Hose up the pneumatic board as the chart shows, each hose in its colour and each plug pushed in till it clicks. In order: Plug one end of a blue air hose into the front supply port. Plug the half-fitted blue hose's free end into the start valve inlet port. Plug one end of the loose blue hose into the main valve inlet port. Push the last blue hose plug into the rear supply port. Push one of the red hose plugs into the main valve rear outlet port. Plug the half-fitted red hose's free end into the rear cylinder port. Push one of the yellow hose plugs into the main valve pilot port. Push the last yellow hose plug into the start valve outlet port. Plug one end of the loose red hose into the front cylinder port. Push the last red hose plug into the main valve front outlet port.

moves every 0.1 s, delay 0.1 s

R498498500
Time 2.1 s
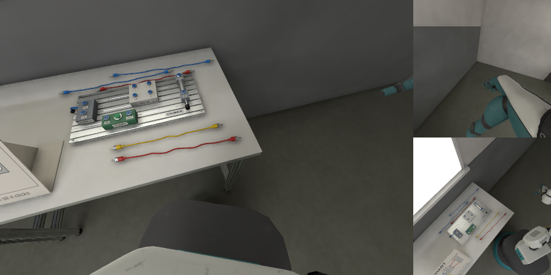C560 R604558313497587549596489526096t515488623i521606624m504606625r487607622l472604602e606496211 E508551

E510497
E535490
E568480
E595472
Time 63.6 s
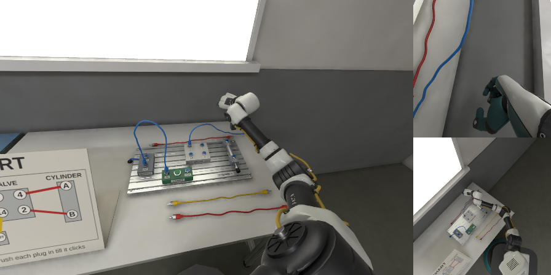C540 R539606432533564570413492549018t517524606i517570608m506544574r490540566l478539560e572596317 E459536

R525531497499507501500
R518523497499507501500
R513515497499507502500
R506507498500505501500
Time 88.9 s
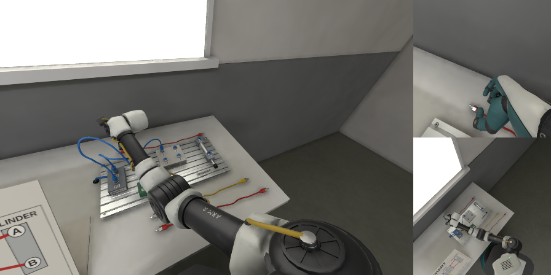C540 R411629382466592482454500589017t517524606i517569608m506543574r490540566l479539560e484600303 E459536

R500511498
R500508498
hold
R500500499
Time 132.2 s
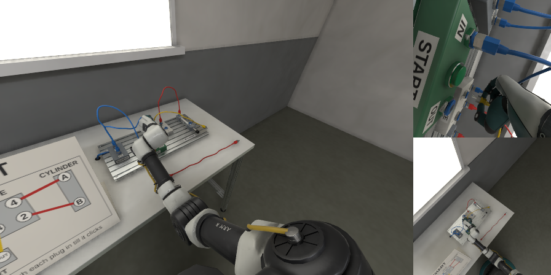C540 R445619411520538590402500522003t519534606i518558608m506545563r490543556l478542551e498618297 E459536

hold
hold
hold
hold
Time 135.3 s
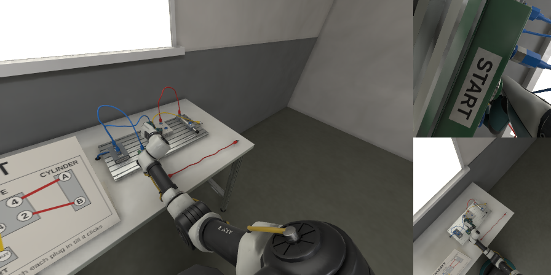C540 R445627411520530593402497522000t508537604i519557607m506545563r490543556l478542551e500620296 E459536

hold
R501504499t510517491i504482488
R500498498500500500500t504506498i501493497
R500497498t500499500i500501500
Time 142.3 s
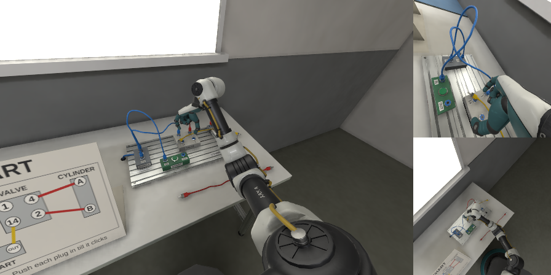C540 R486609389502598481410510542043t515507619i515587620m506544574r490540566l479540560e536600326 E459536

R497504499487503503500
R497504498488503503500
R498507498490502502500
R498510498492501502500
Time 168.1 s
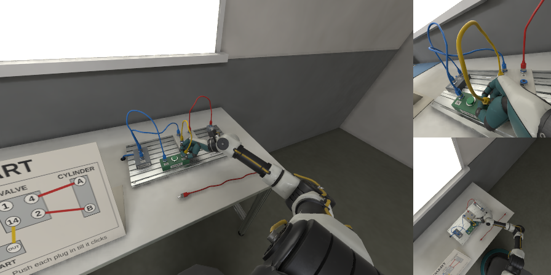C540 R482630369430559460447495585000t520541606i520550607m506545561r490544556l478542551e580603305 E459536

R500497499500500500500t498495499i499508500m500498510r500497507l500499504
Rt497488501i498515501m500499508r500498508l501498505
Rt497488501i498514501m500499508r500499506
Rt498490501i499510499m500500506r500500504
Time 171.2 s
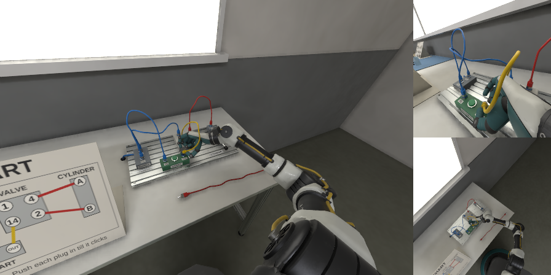C540 R483624369439568460431478569017t517524607i517570608m506544574r490540566l479539559e581598309 E459536

R500502500509487508500
R499502499509487509500t500501500
R499502500510487509500t501504499i501496499m500500499r500500499
R498503500509488508500t500503500i500497500m501500500r500500499
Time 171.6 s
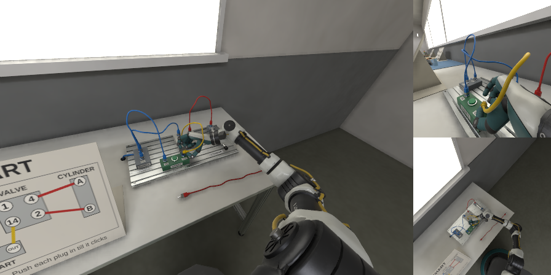C540 R483625369438566457424462552016t517525606i517569608m506544574r490540566l479539559e576601311 E459536

R497503501506492505500t501507498i501494498m500500499l500500499
R497503500t501513495i502488494m500500497r500500497l500500497
Rt502516493i503485492
R500499499t499495501i499504502m500500502r500500501l500500501
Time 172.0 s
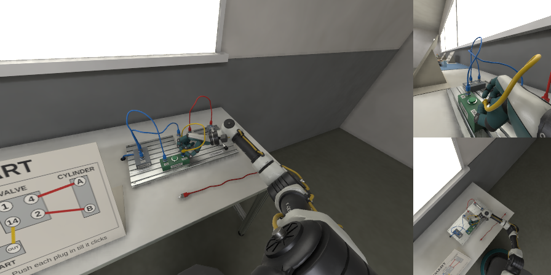C540 R482627370438565456422454542001t518535603i519559604m506544572r490540564l479540557e569604313 E459536

Rt499489504m500500503r500500502l500500502
Rt498486505
Rt499495502i499504502r500500501l500500501
Rt500500501
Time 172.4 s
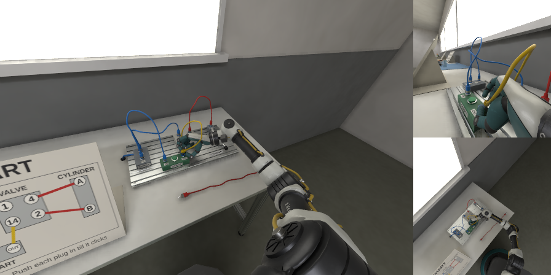C540 R482627370438565456422454542013t517526606i518565607m506544574r490540565l479540559e569604313 E459536

hold
R501498500t500502499i500497499
R505498504t501508496i502491496m500500498r500500498l501500499
R506498505t501504499i501497499m499500500r500500499l501500500
R504498503t501508497i501494497m500500498r500500498l500500498
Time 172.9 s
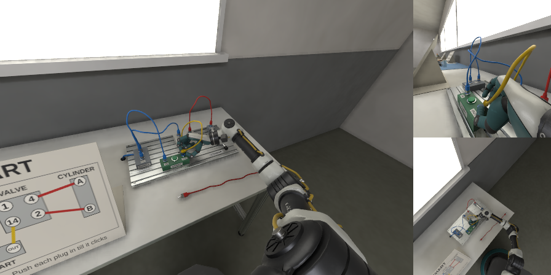C540 R483627371438565456422454542008t517529606i518563607m506544574r490540566l479539559e569604313 E459536

Rt500498502i499504502m500500501r500500501l500500501
hold
Rt500495502i499505503m500500502
Rt500498501i500502501
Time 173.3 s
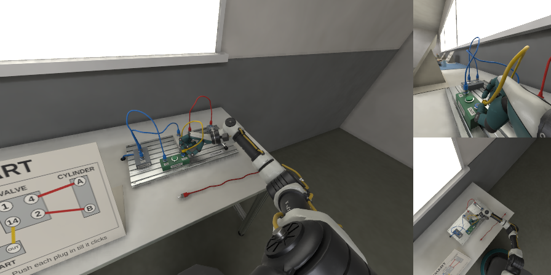C540 R484627372438565456422454542006t518532606i518562607m506543573r490540565l479539559e569604314 E459536

hold
Ri500499500
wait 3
R503499499501500497500
R505499500501500495500t500504498i501496498m500500499r500500499l500500499
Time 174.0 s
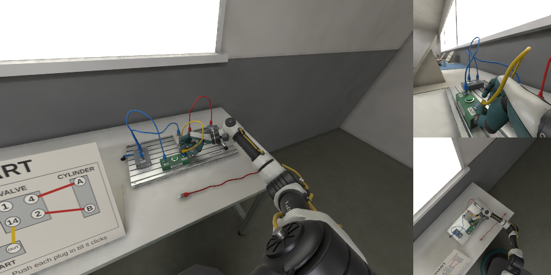C540 R484627372438565456422454542008t518530607i518564608m506543574r490540566l479539559e569604314 E459536

R505499500501500496500t500501499i500499499m500500499r500500501l500499500
Rt500505498i501495498m500500499r500500499l500500499
Rt501509496i501492496m500500497r500500497l501500497
Rt501510496i502490496
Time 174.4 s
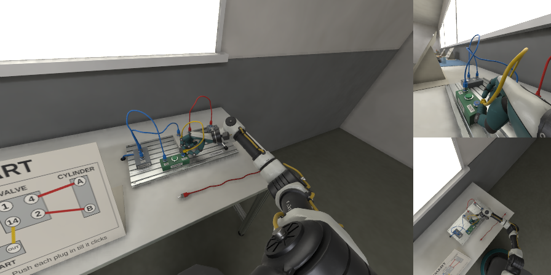C540 R486627372441568457420457541005t518532606i518562607m506543573r490540566l479539559e570603314 E459536

Rt501510496i502490495m500500497r500500497
Ri501491496m500500497r500500497l500500498
Rt499492504i498508504m500500504r500500502l500500502
Ri498508505m500499504r500501504l500499503
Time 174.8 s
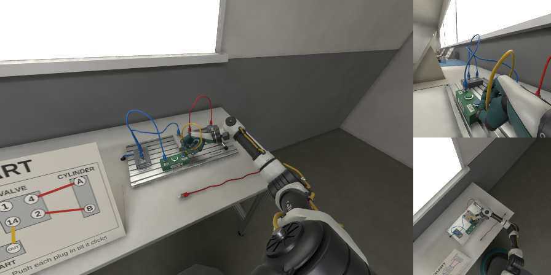C540 R486627372441568457420457541000t518541602i520554603m506544569r490540561l479539555e570603314 E459536

hold
Rm500501501r500500502l500500502
Rm500501501
hold
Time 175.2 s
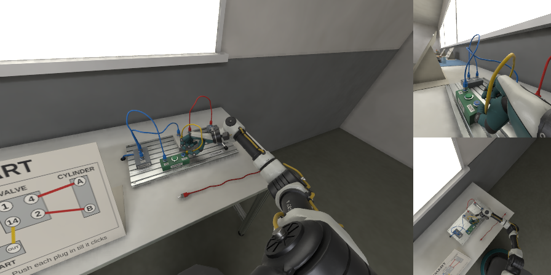C540 R486627372441568457420457541005t517532606i518561608m506543574r490540566l479539559e570603314 E459536

R501498499500501498500
R505497499499502496500
R505496499499502496500
R503497499
hold
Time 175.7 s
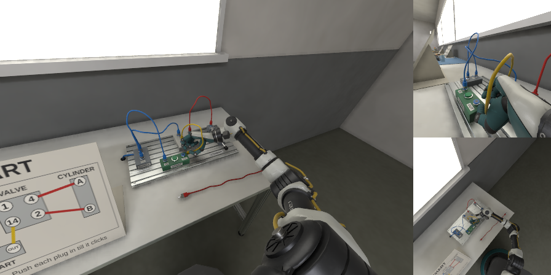C540 R487627373443570457419461544005t517532606i518562608m506544574r490540566l479539560e571602314 E459536

hold
R505497499499502496500
R514496501498505490500
R521497500497506486500
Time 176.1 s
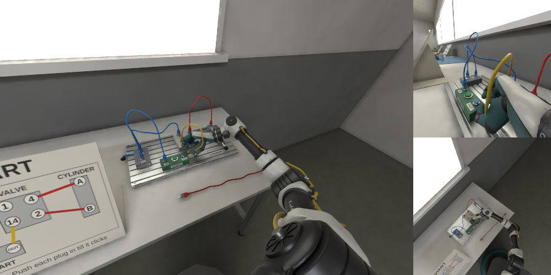C540 R488627373444571457418463545005t517532606i518562608m506544574r490540566l479539560e572601313 E459536

R524498497496507485500
R523500493495507485500
R522501489496507485500
R518503488496507485500
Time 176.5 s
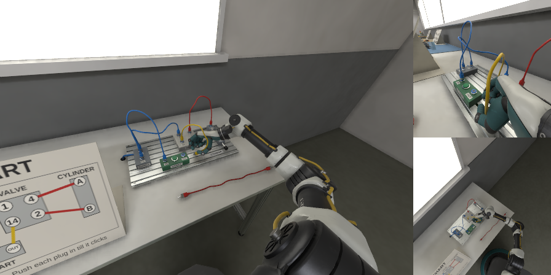C540 R497627372455579458418482554005t517532606i518562608m506544574r490540566l479539560e581593313 E459536

R514503489497506487500
R509502492498504491500
hold
hold
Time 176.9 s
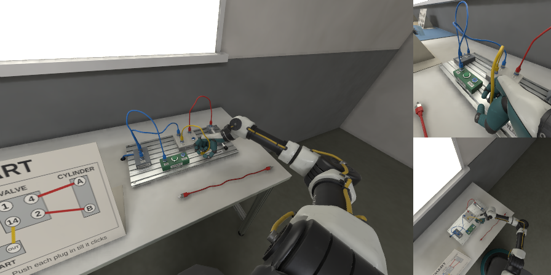C540 R504629369466584457421499561005t517532606i518562608m506544574r490540566l479539560e589583312 E459536

R500498499500500500500
hold
Rt500498500i500503500
R499498500502496501500
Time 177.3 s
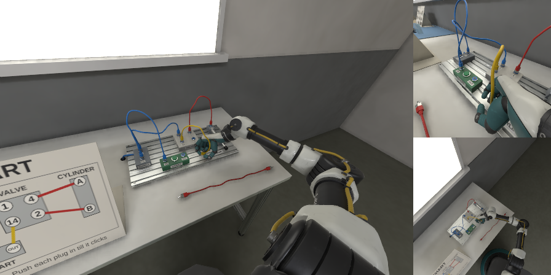C540 R504629368466584457421500561005t517532606i518562608m506544574r490540566l479539560e589582312 E459536

R498497502505492503500t500495500i499505499
R499498503507487504500i499503500
R500499503508484505500t499495501i499504500
R501500502509482506500t500497500
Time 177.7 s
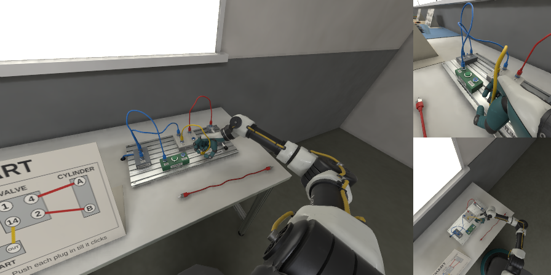C540 R504629369468585458415494553012t517528606i517566608m506544575r490540566l479539560e587586312 E459536

R502501502510482506500t500496500i500504500
R503501503510483506500
R503501504510483506500
R502500504510482505500
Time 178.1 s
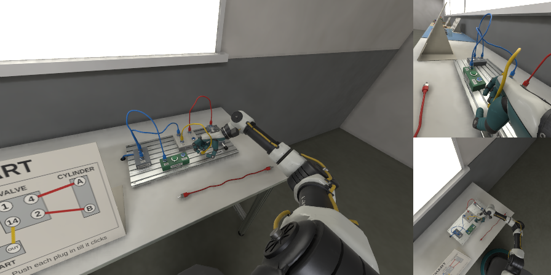C540 R505630371471588462407483532017t517524606i517570608m506544575r490540566l479539560e580592314 E459536

R501500505510482505500
R500500505509482505500
R500500505509482506500
R500499505510482506500
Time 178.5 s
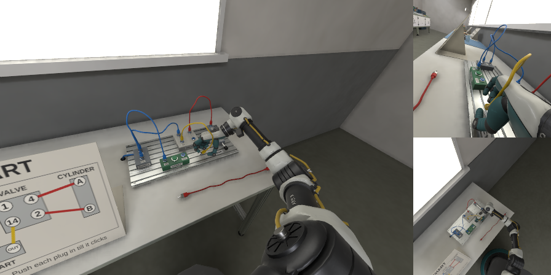C540 R506631374473591468404472502019t517523607i517571608m506544575r490540566l479539560e571597318 E459536

R500498504510483505500t500501500i500499500
R499498503509483505500t500504499i500496499m500500498r500500499l500500499
R499498502508485505500t500501500i500499500m500500499r499500500l501500500
R499498500505490503500m499500500l500500501
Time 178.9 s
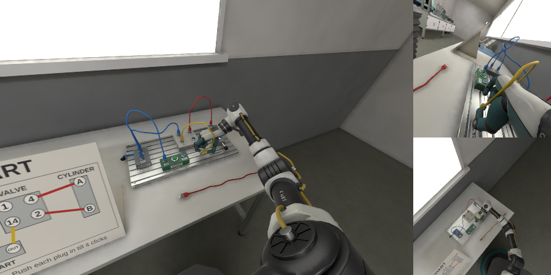C540 R506631376473592473409466475017t517524606i517570608m506544574r490540566l479539559e560598322 E459536

R501498499m500500501l500500501
hold
Rr501500500
hold
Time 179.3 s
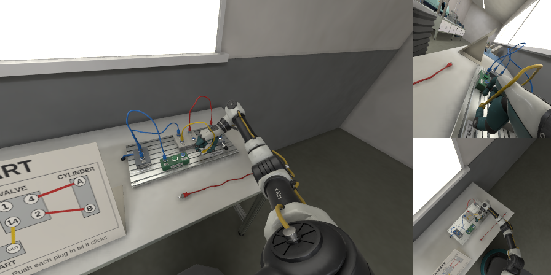C540 R506631377472593474413465466017t517524607i517570608m506544574r489540566l478539560e557597323 E459536

hold
R501497499t500503500i500498500
R503497500t500503499i500497499m500500499r500500499l500500499
R503497500t500504500i500495500m499500500r499500500
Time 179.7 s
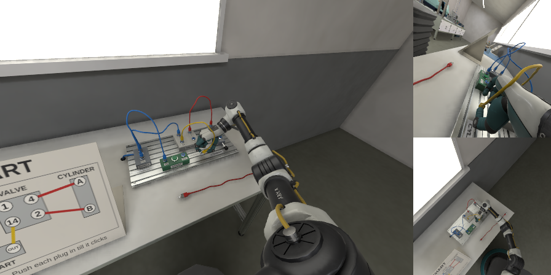C540 R506631377473593474413465466017t517525607i517569608m506544574r490540566l479539560e557597324 E459536

R501498499501500500500t500503500i500495500m500500501
Rt500503500i500495500m500500501l501500500
R500498498i501495500
Rt500502500i501495500
